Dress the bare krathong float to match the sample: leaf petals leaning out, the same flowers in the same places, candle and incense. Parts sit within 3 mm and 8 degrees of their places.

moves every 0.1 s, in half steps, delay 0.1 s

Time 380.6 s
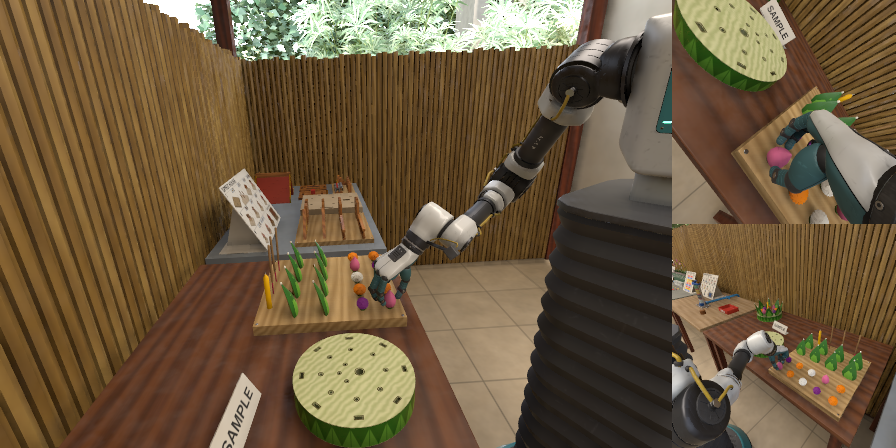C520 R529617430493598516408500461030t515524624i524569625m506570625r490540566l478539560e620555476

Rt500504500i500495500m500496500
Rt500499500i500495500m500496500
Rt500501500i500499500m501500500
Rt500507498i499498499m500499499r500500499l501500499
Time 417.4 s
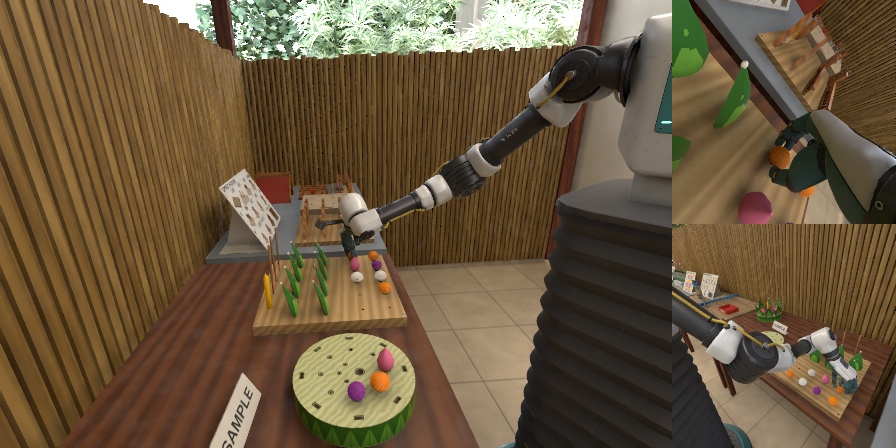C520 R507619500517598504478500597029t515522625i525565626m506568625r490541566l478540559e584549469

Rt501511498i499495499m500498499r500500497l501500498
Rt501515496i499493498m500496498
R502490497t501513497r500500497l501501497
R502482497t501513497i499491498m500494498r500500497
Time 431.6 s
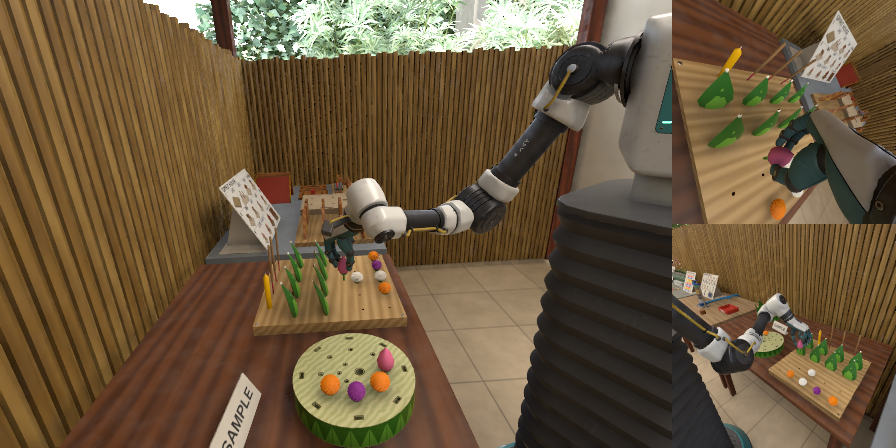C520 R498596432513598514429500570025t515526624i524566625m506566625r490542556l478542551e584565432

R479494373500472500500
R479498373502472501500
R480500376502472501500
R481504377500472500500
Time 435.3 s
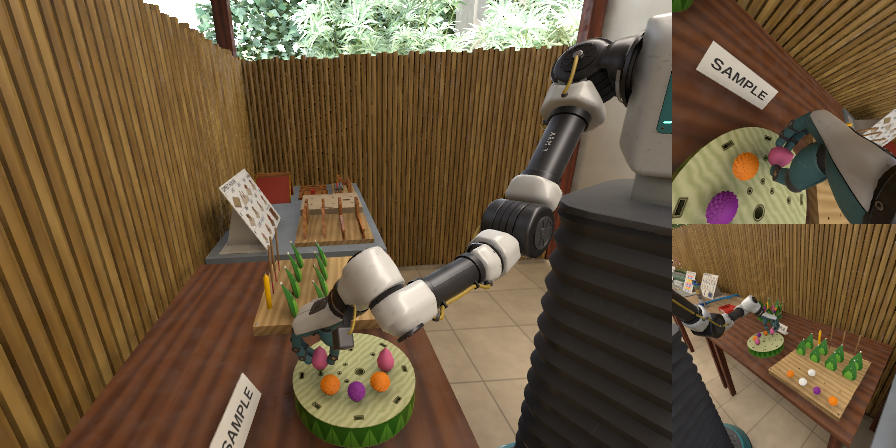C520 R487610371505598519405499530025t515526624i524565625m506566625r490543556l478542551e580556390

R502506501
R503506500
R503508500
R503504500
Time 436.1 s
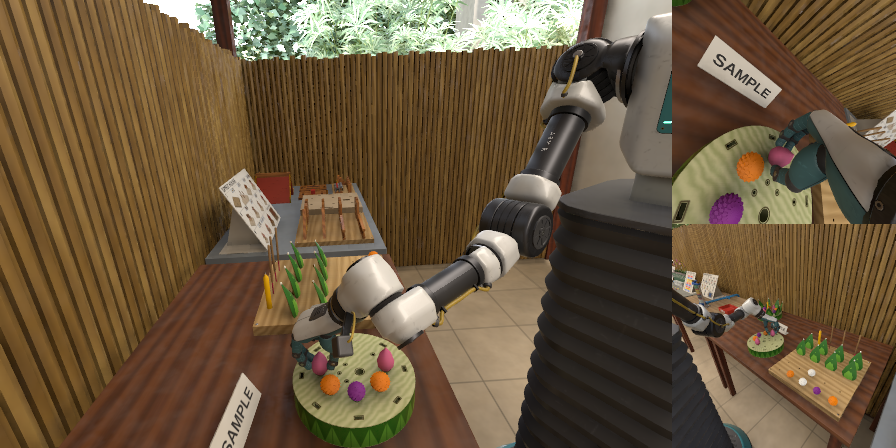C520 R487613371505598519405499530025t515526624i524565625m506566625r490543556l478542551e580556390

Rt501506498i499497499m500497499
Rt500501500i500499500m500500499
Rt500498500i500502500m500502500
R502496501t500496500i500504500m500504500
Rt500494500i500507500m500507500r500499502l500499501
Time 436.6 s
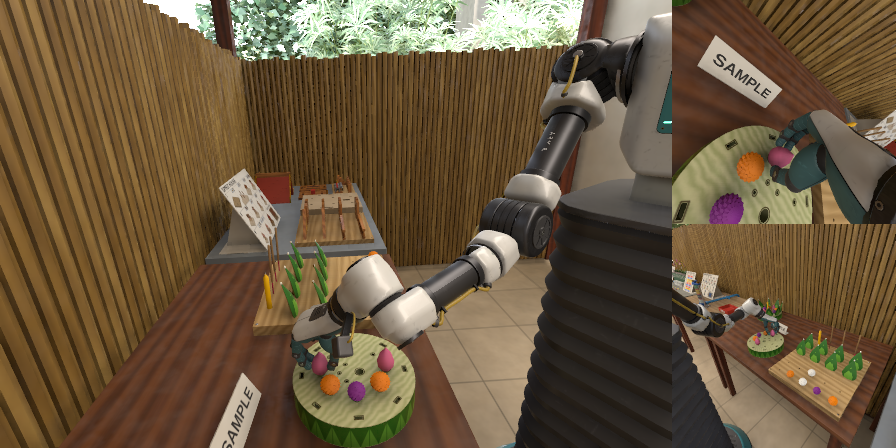C520 R487613371505598519405499530029t515524625i524567625m506568625r490543556l478542551e580556390

R503496500i500507500r500497503l500499502
Rt500498500i500504500r500496505l501498505
Rr500499506l500499503
Rr500500505l501498505
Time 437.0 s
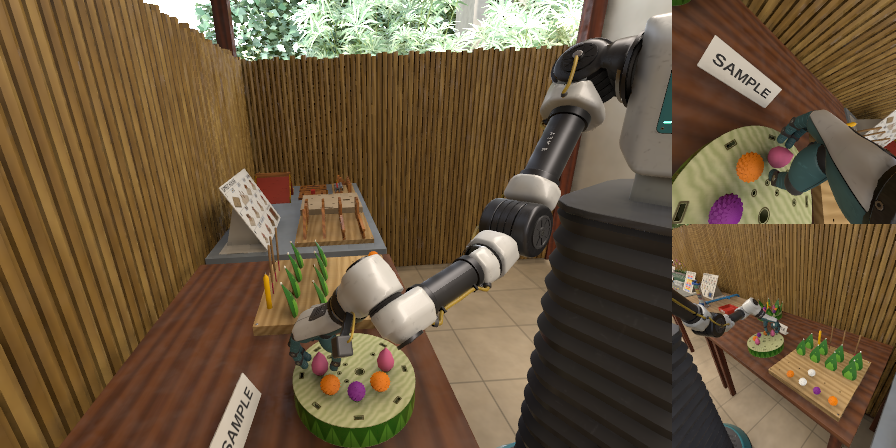C520 R487613371505598519405499530040t515519624i524574625m506574625r490540560l478541554e580556390

Rr500500503
R503492500r500500502
R503490500r500500502l500500502
R503482500
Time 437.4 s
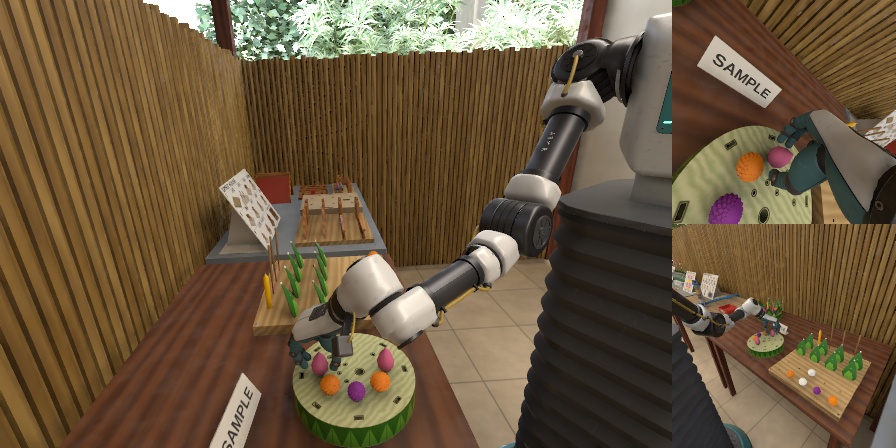C520 R487613371505598519405499530040t515519624i524574625m506574625r490540564l479539558e580556390

R503472500
R503462500
R503456500
R507452508
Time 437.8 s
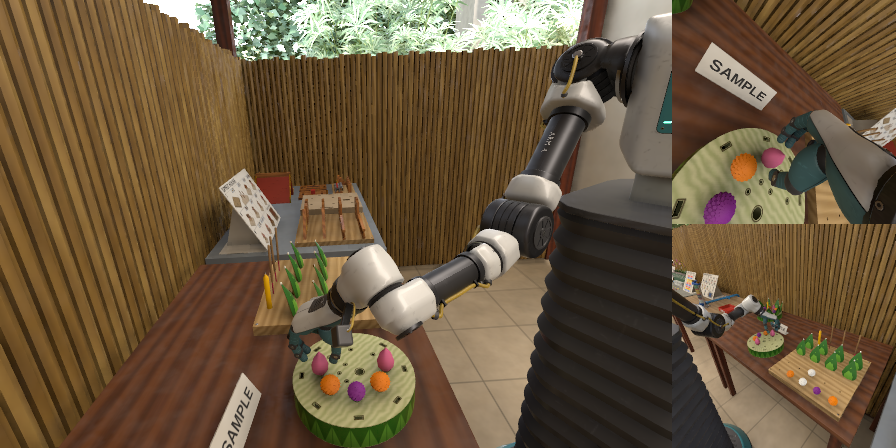C520 R487607371505598519405499530040t515519624i524574625m506574625r490540566l478539559e581557390

R514450524
R526452548500498500500t500498500i500503500m500502500
R539460573500494500500
R549470591500494500500
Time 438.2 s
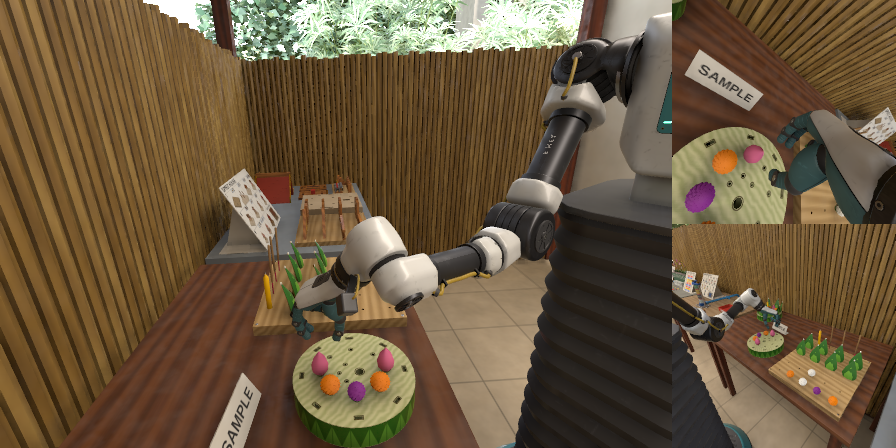C520 R491597378505598519404499529041t515519624i524575625m506575625r490540566l478539559e586563397

R556480601498494499500
R558490605498494499500
R557496607500492500500
R557500607500492500500
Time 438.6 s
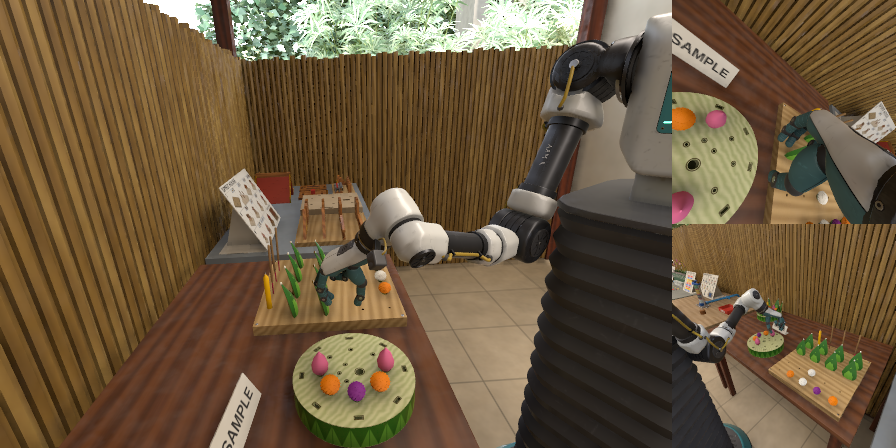C520 R502594400504598518403499524044t514518624i524576625m506576625r490540566l478539559e596571419

R558504608500494500500
R557508607500494500500
R556510604498494499500
R554514600498494499500
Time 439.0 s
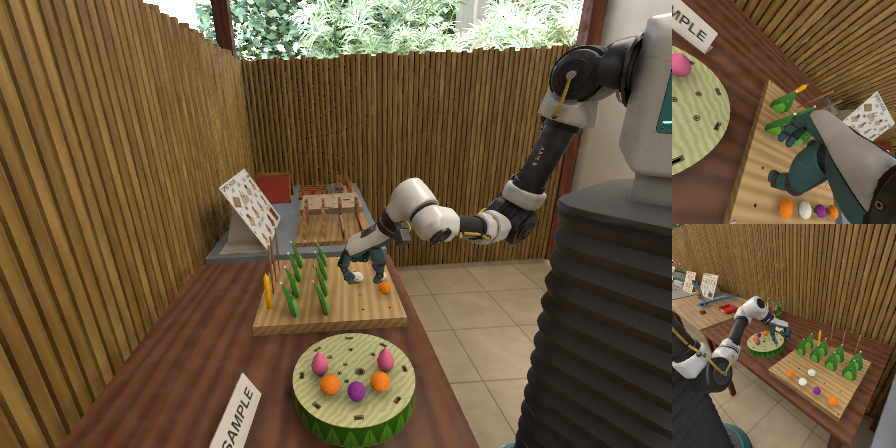C520 R514596423502598518402499518044t515518624i524576625m506576625r490540566l478539559e606567454

R550520592500494500500
R543524579500494500500
R534528561498496499500
R526530545500498497500
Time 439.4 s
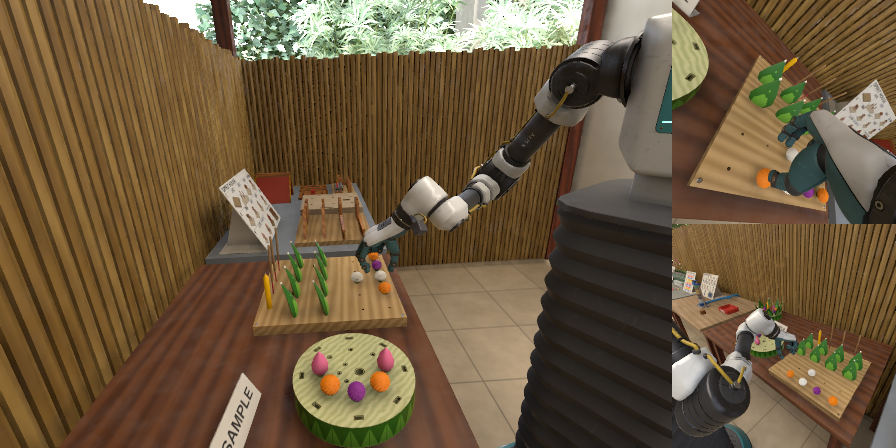C520 R525601442501598517401499514044t515518624i524576625m506576625r490540566l478539559e609544485

R516532528501498498500
R509528515
R504520505
R500510500
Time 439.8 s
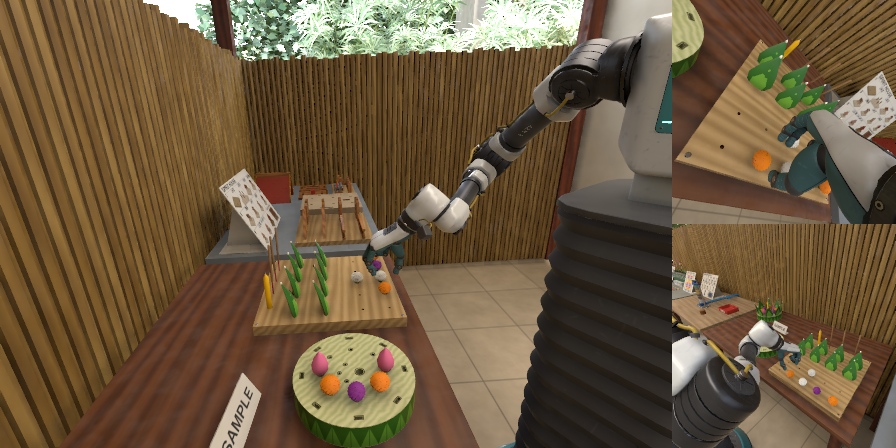C520 R528608448502598517401500513044t515518624i524576625m506576625r490540566l478539559e612541488

hold
R500500497500500500500
R500498497
hold
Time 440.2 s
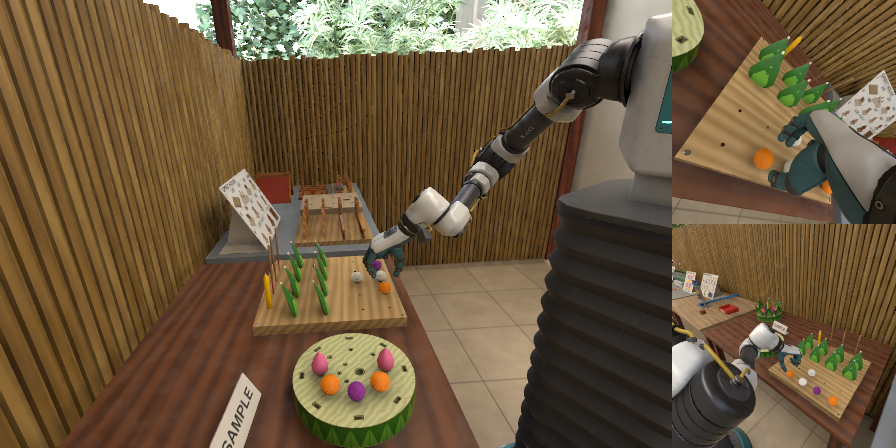C520 R528609448502599517401500513044t515518624i524576625m506576625r490540566l478539559e612542487

R500500497
R500504497
R498514496
R498524496
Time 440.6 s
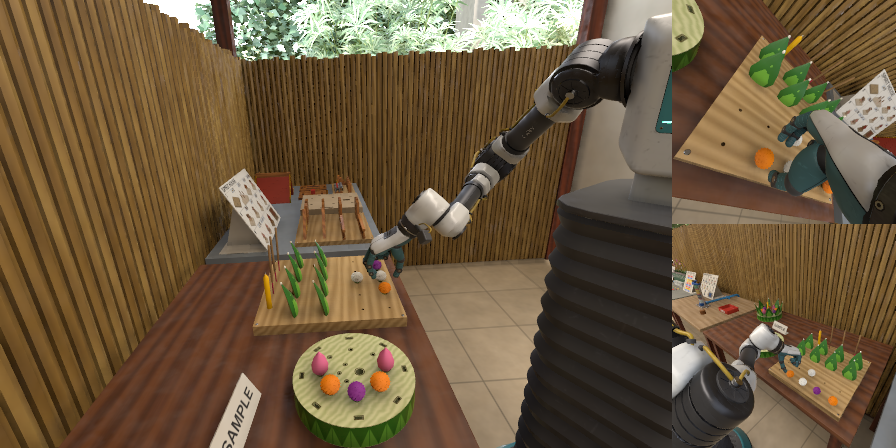C520 R528610449502599517401500513044t515518624i524576625m506576625r490540566l478539559e614544486

R499532494
R499532494
R498526496t500506500i500495500m500495500
R500518497
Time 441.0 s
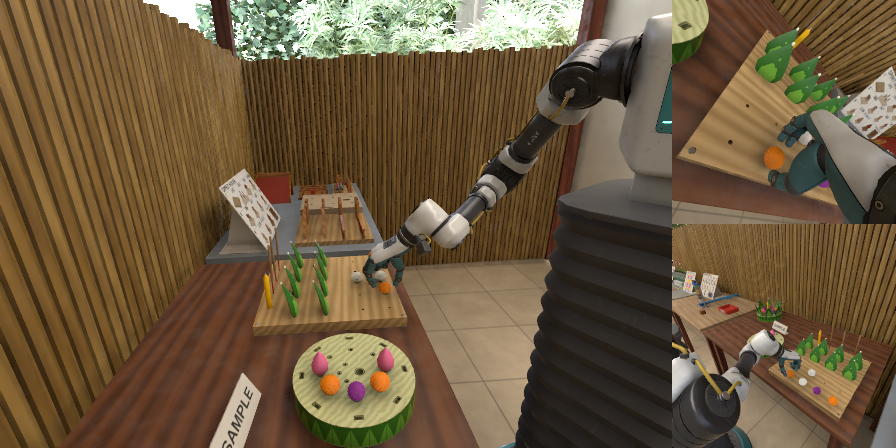C520 R528617448502599517401500513042t515518624i524576625m506575625r490540566l478539559e617552479

R500510497
Rt500505500i500495500m500495500
hold
Rt500504500i500495500m500495500
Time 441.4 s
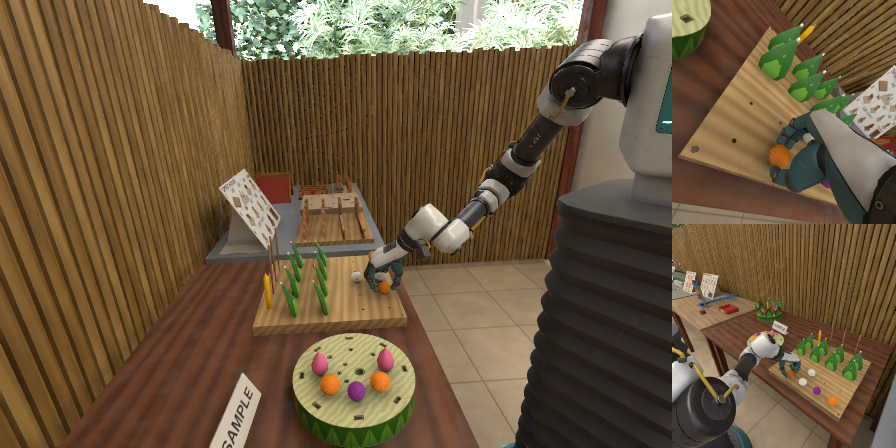C520 R528619448502599517401500513030t515524625i524569625m506570625r490540566l478539559e618553478

Rt500499500i500495500m500501500
Ri500498500
Rt501506499m500498499
R497498498t501512497i499498499m500495498r500500498l501500498
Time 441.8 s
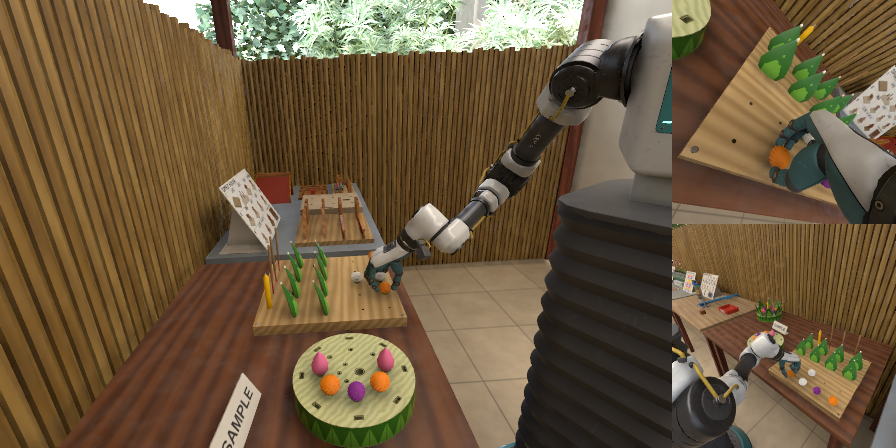C520 R528619448502599517401500513031t515523625i524567626m506570625r490540566l478539559e618553478

Rt501510498i499499499m500496499r500500497
Ri499497499m500496499l501500497
R500498497i500496499r500500497
Rm500495499r500500497l500500498
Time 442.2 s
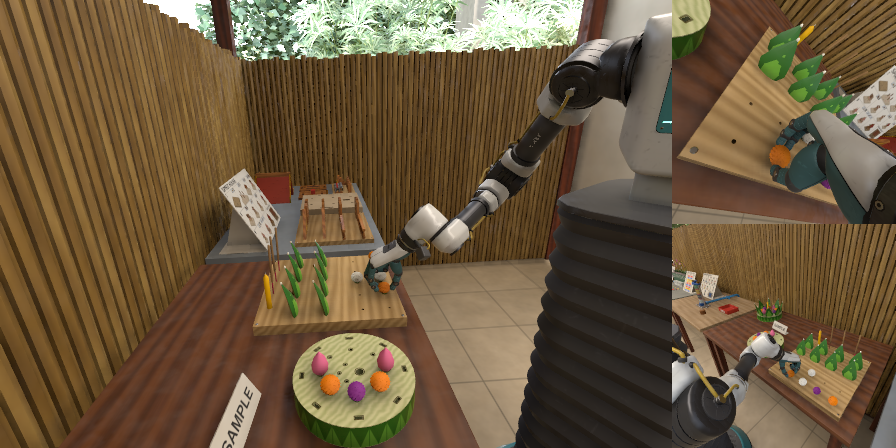C520 R527619448502599517401500513028t515525624i523568625m506569625r490540563l479539556e618553478

Rl500500498
Rt501508498r500500497l500500498
Rt501509498l500501498
R500492497r500501497l500501498
R500486497l500501498
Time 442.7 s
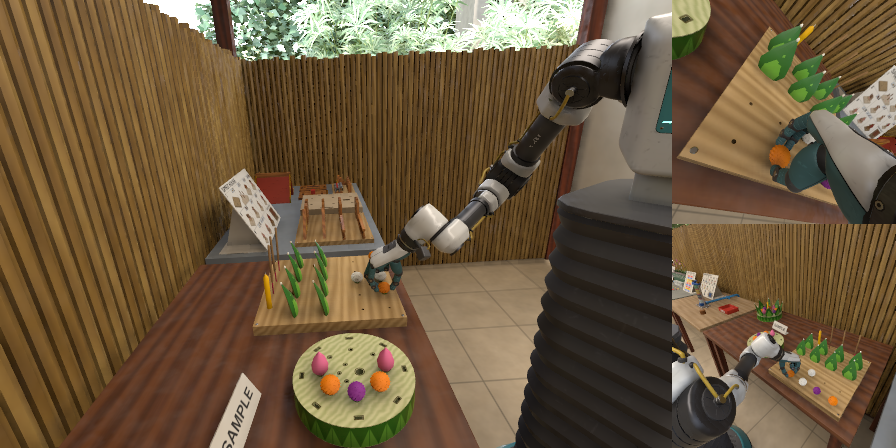C520 R527619448502599517401500513028t515525624i524568625m506569625r491540559l479540553e618553478

R500476497i499496499
R500468497r499501499l500501499
R498458493501498498500t501510498m500495498r499501499l500501499
R495450486500496500500
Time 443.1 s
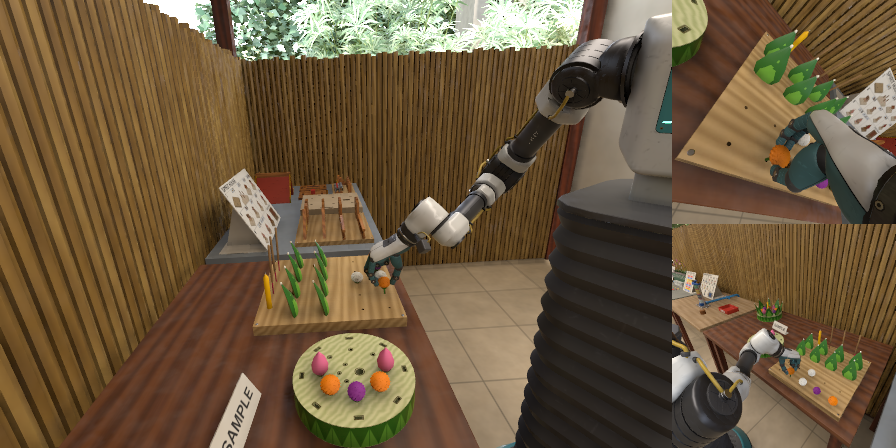C520 R527612448502598517401500512028t515525624i524568625m506569625r490541557l478541552e615548483

R493450467500490500500r500501499
R488456443502484501500i499495499m500494498
R483466414502476501500r500502499
R478478394502468501500t501511498
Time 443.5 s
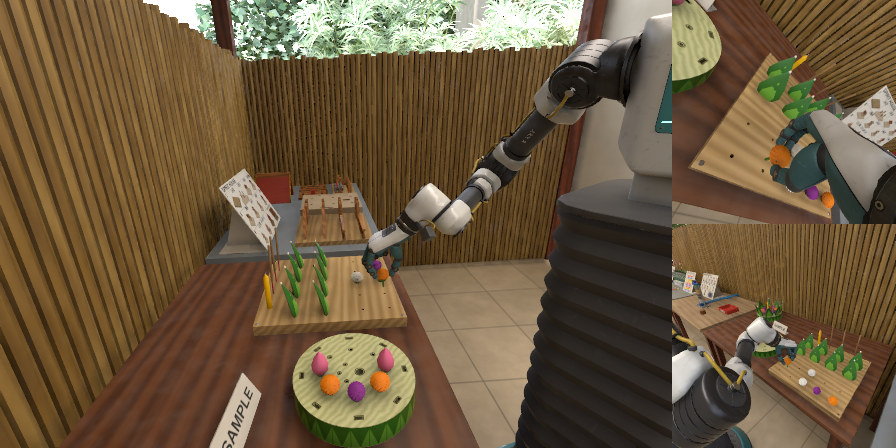C520 R525604437499598518400499501028t515526624i523567625m507569625r490542556l478542551e613553478

R473484381502464501500
R473488378502462501500
R473490378503462502500
R473490381502462504500
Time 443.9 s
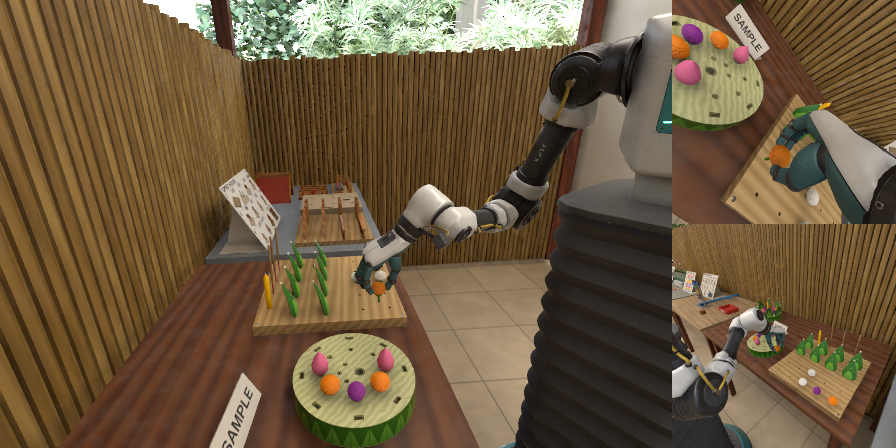C520 R519601411493598518404498474028t515526624i523568625m507569625r490543556l478542551e613570447

R475492388500464503500
R477494399500468503500
R482502415500474503500
R487512435499478502500
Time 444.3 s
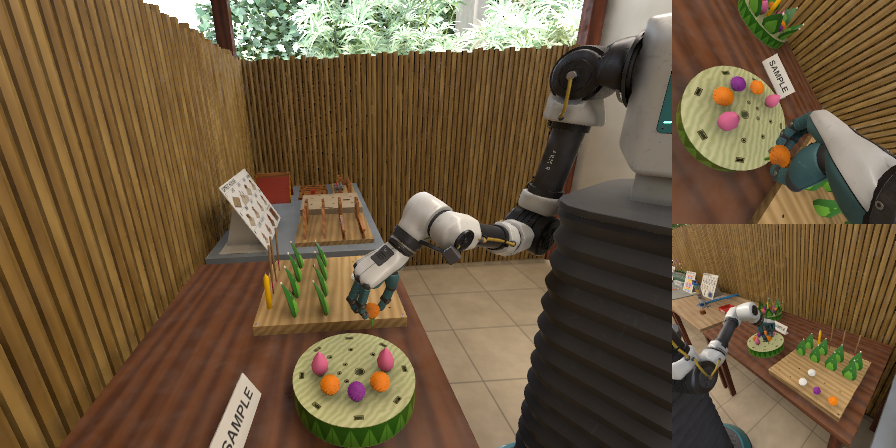C520 R513601390487598517412497452028t515526624i523568625m507569625r490543556l478542551e610574425

R492522458499486502500
R496526476499492502500
R500522490
R502514494
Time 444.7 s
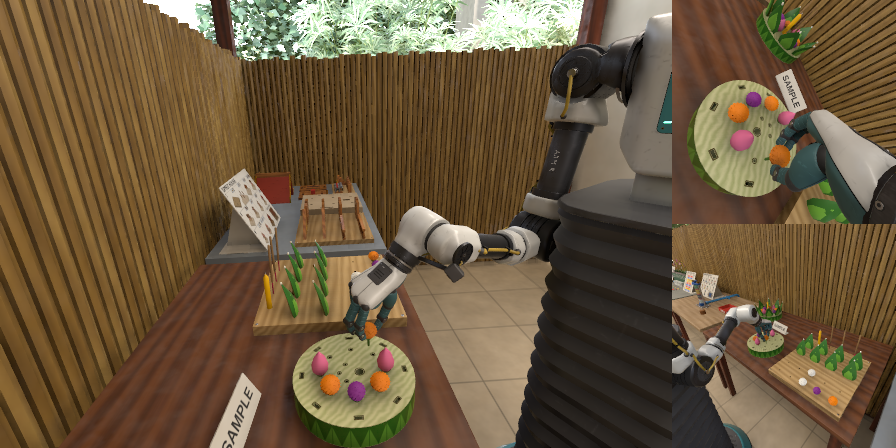C520 R512606384486598515416496446028t515526624i523568625m507569625r490543556l478542551e610574420

R502506497
hold
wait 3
R503498500
hold
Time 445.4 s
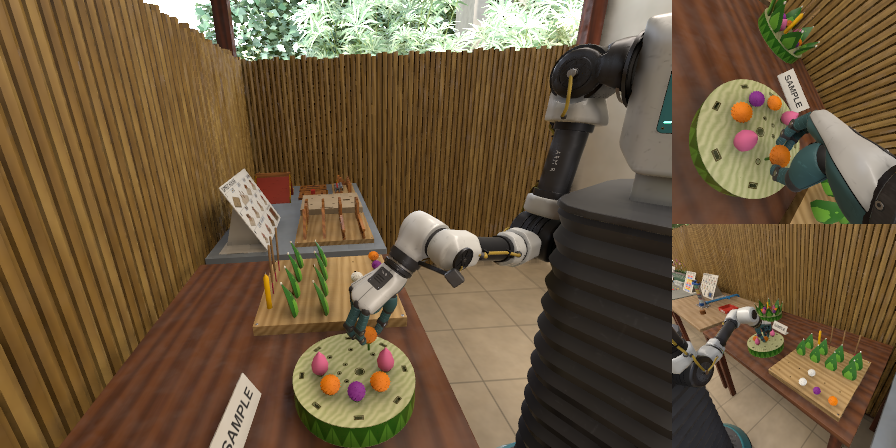C520 R512607384486598515416496446028t515526624i523568625m507569625r490543556l478542551e610574420

R503496500
hold
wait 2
R504500498
R507504498
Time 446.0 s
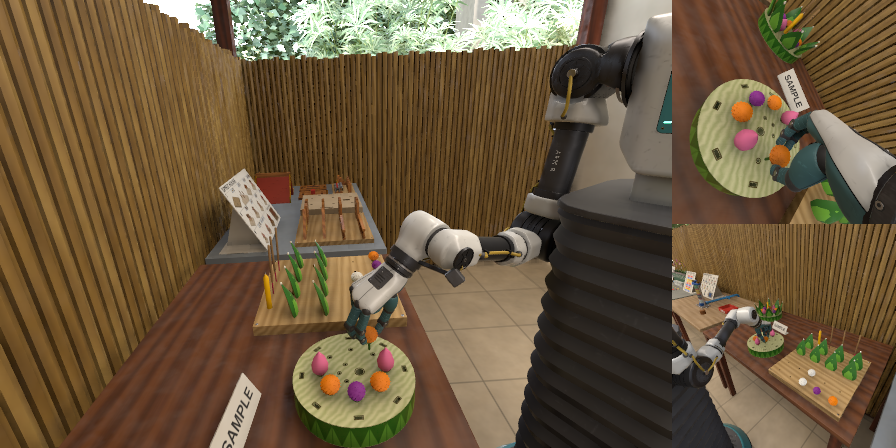C520 R512607384486598515416496446028t515526624i523568625m507569625r490543556l478542551e610574420

R510504497
R508504496
R505502496
R504502498
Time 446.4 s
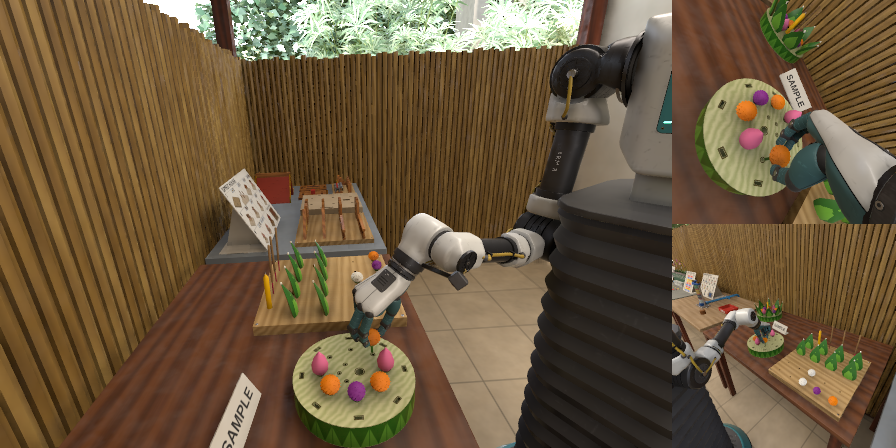C520 R513609383486598515416496446028t515526624i523568625m507569625r490543556l478542551e612574420

R503502500
R501504498
R501504498
R501502498
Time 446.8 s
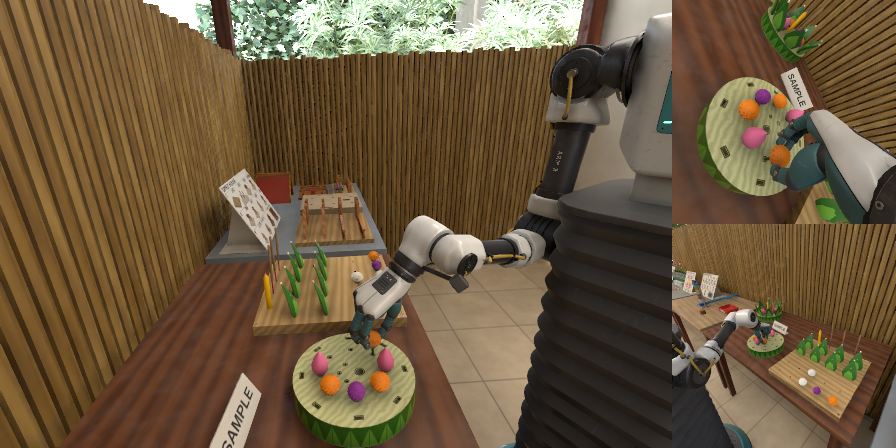C520 R514610383486598515416496446028t515526624i523568625m507569625r490543556l478542551e612574420

R501504498
R501504498
R501506498
R503506500
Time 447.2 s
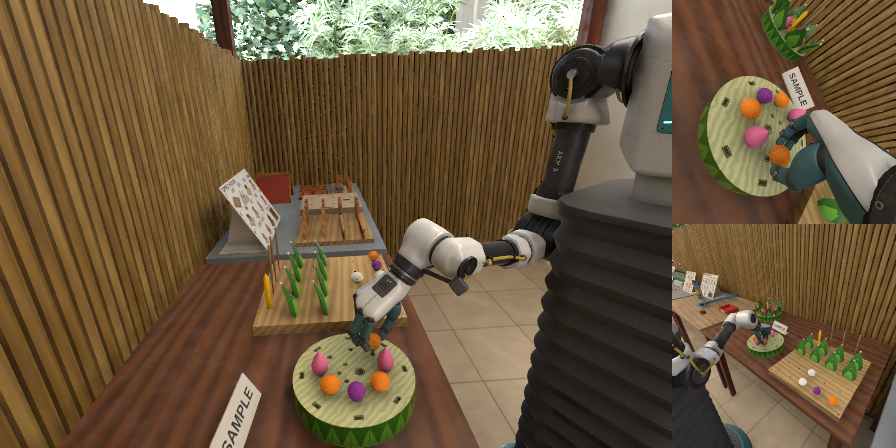C520 R514611383486598515416496446028t515526624i523568625m507569625r490543556l478542551e612574420

R503508500
R501508498
R501508498
R501506498
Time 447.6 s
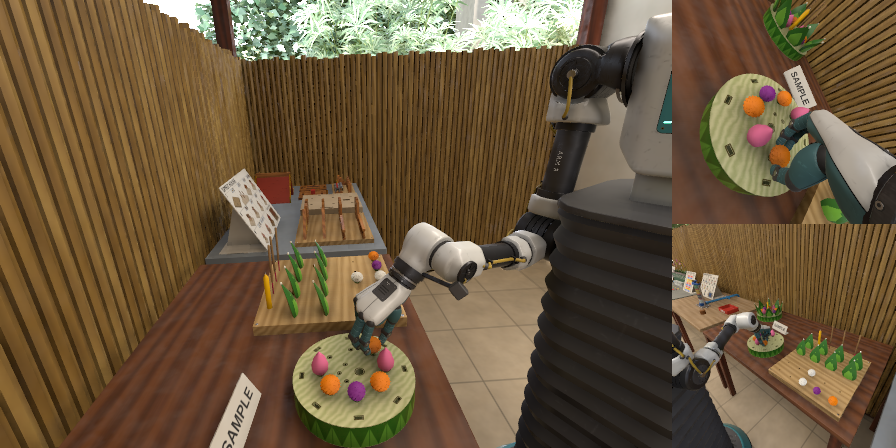C520 R514614383486598515416496446028t515526624i523568625m507569625r490543556l478542551e613574420

R503504500
hold
hold
R501498498t499511498i500495499m499494498
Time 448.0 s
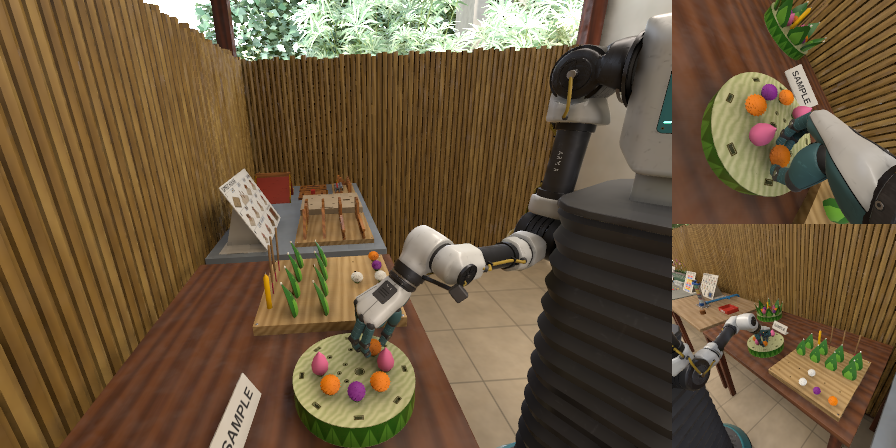C520 R514614383486598515416496446028t515526624i523568625m507569625r490543556l478542551e613574420

hold
Rt500506499i500497499m500496499
Rt501500500i499500500m501500500
Rt501498500i499502500m501502500
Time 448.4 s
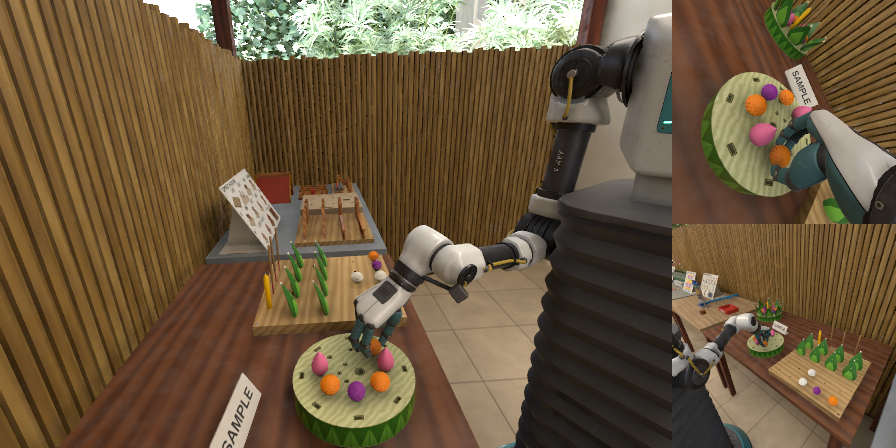C520 R514614383486598515416496446028t514525625i524568625m506569625r490543556l478542551e613574420

Rt501496500i500504500m500504500
Rt500492500i500508500m500508500r500499502l500499501
Rr500498504l500499503
Rt500496500m500503500r500496505l500499503
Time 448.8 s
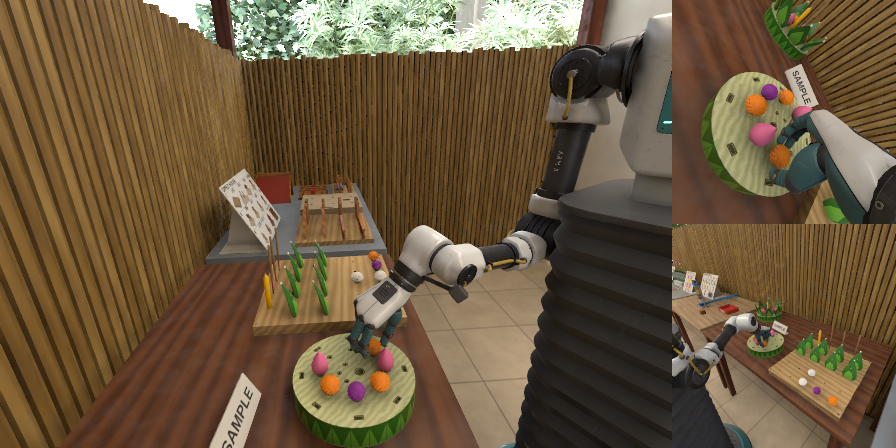C520 R514615383486598515416496446043t515518625i524575625m507576625r490542558l478541552e613574420

Rr500498506l501498506
R501496498r500500504l500500503
Rr500501503l500500503
R501494498r500500502l500500502
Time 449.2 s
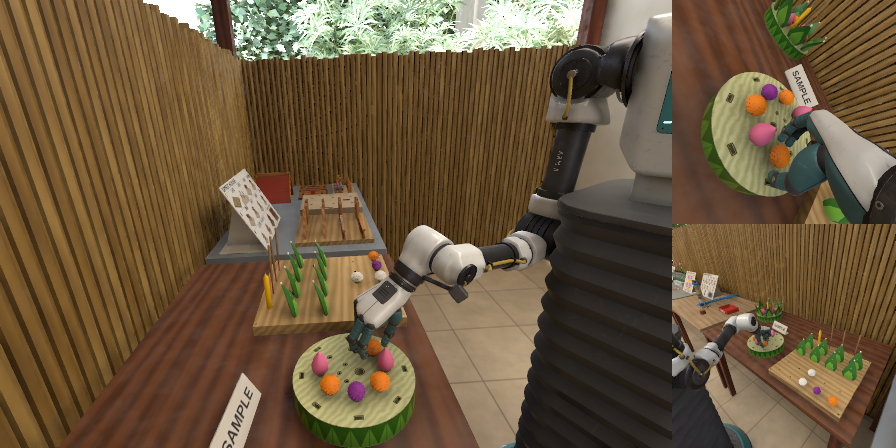C520 R514614383486598515416496446044t515517625i523576625m507576625r490541563l478540557e613574420

R501490498r500500502
R501482498r500500502
R501470498l501500501
R500460503500502500500
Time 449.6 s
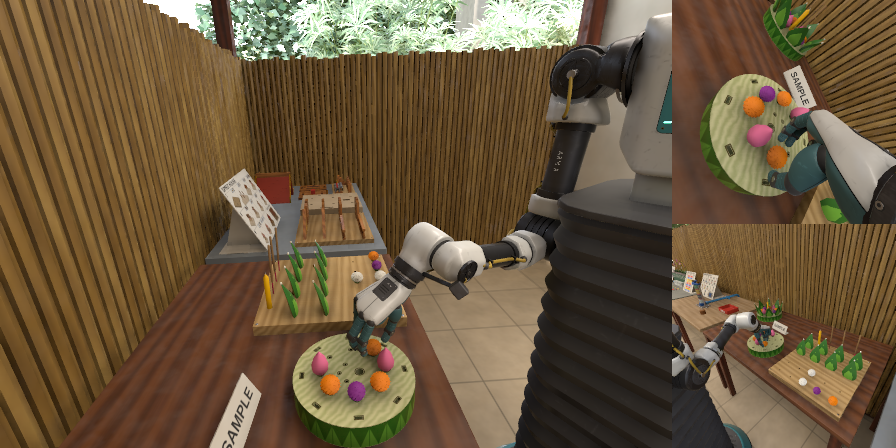C520 R514611383486598515416496446044t515517625i523576625m507576625r490541566l478539559e613574420

R501454511500506500500
R503452525500516500500
R505454546501532498500
R506460568501546498500
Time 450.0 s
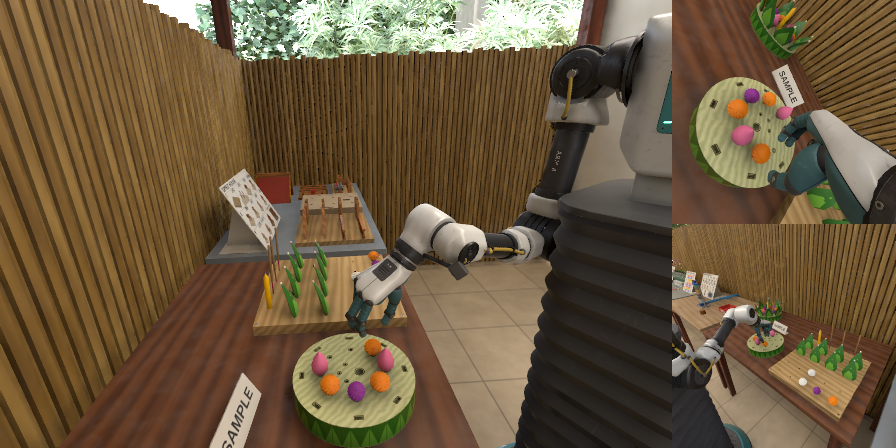C520 R514602389488598517410496457044t515517625i523576625m507576625r490541566l479539559e612574423

R507470586501556498500
R508480597498564499500
R507484602500566500500
R507488602501566498500
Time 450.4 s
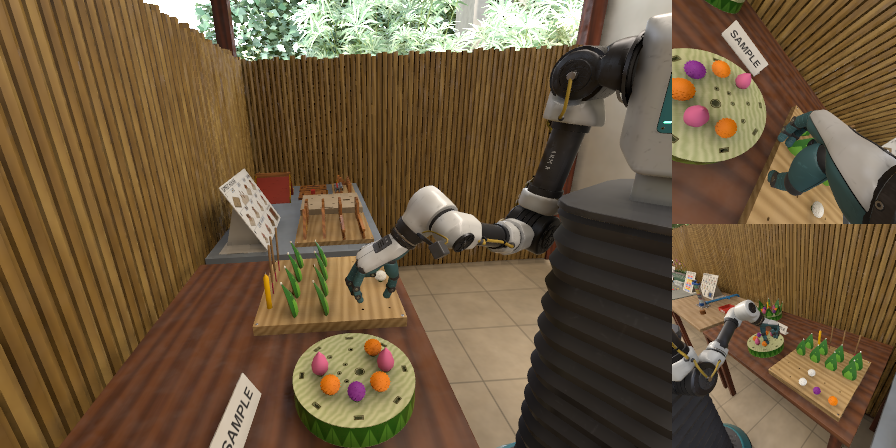C520 R516597409497598519400497500044t515517625i523576625m507576625r490541566l479539559e611573434

R509490600501566498500
R509494600501566498500
R509496603501568498500
R508498605498568499500
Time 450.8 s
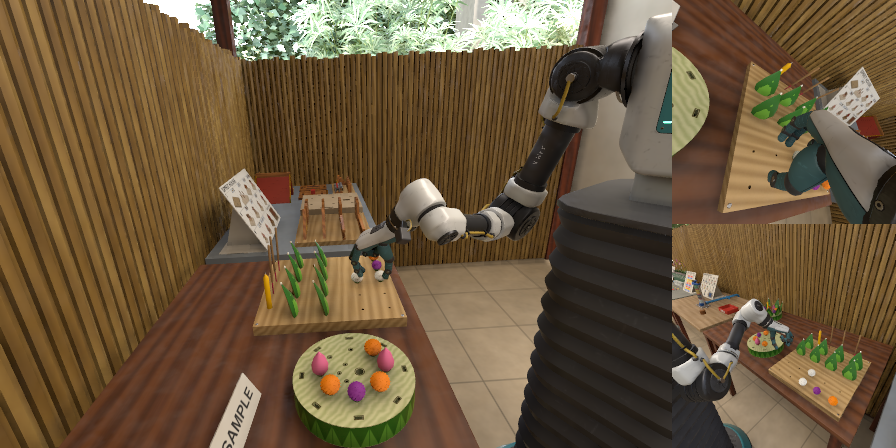C520 R518596431507598518412498547044t515517625i523576625m507576625r490541566l479539559e605569449

R508498605500568500500
R508498605501568498500
R509500603500566497500
R509502603498566499500
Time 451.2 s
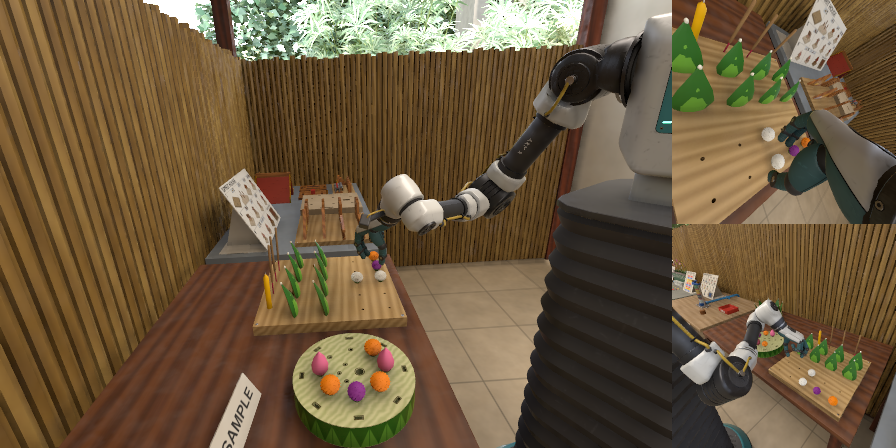C520 R520597453515598511444499583044t515517625i523576625m507576625r490541566l479539559e598557467

R509502603500566500500
R509504603500566500500
R509506603500566500500
R509508603500566500500
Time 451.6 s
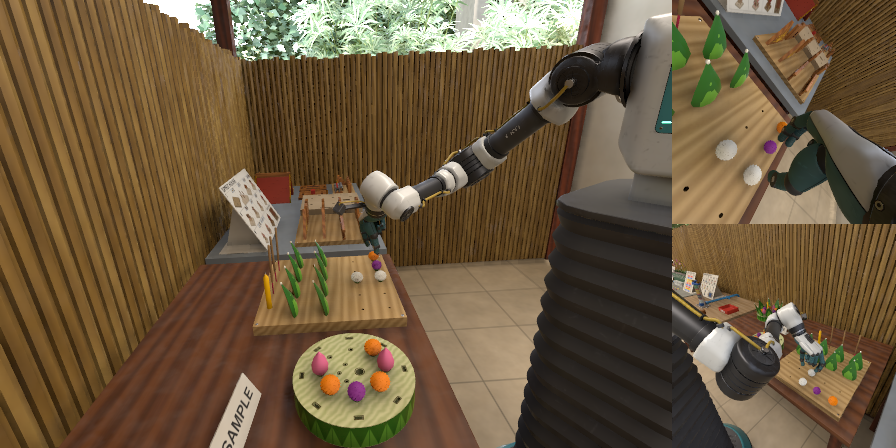C520 R522599476518598502490499600044t515517625i523576625m507576625r490541566l479539559e590539482

R510512596500564500500
R510516589500558500500
R509520577500550500500
R506522558499538502500
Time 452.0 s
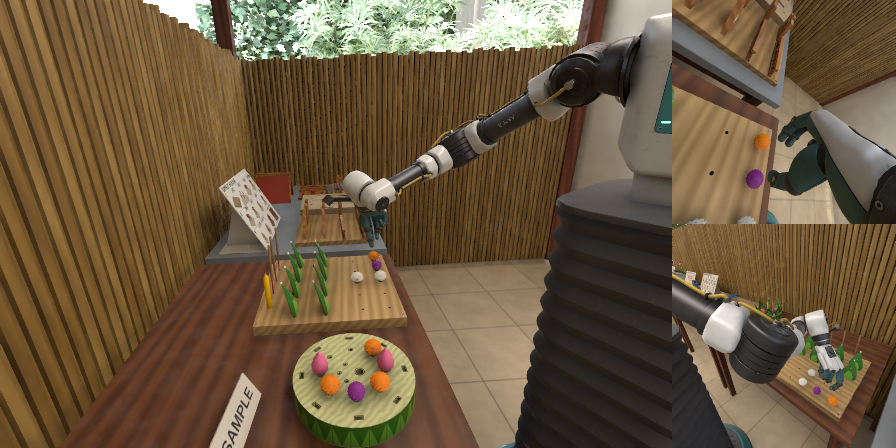C520 R524603495517598494533500594044t515517625i523576625m507576625r490541566l479539559e586532485

R506526538502526501500
R506524522502514501500
R505518506500506500500
R503508500
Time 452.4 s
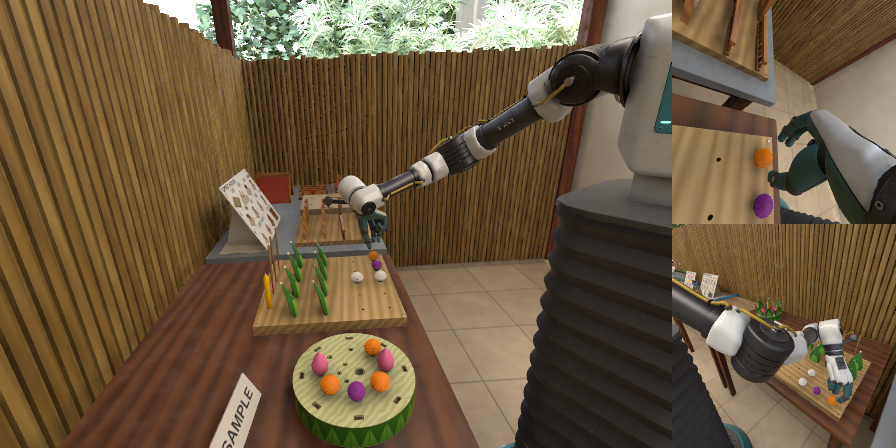C520 R525608501516598491545501589044t515517625i523576625m507576625r490541566l479539559e585537481

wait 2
R501496498
hold
R501498498
R503502500
